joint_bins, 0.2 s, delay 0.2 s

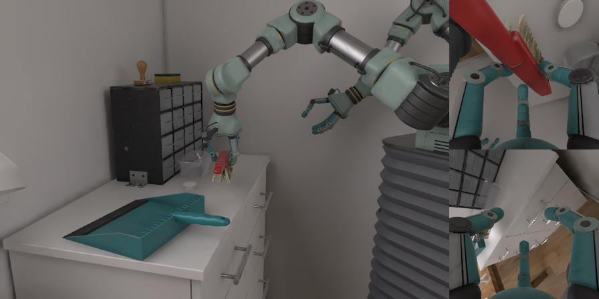R joints 141 -7 -146 121 2 -32 -10, 497 107 159, 53 58 -62, -42 -45 -79, 68, tips 0 -42 146, 36 21 146, -36 21 146. L joints 125 8 123 100 51 75 -60, 455 482 98, 27 -18 -95, 56 83 0, 39, tips 0 32 147, 21 -14 146, -20 -14 145. Torso joints 317. Camera -403 982 357, 84 -49 -23, -50 -87 0

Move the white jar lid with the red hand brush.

128 128 128 128 128 128 128 122 128 128 128 128 128 128 128 128 128 116 135 120 109 135 133 153 43 128 128 128 128 128 128 128 128 128 128
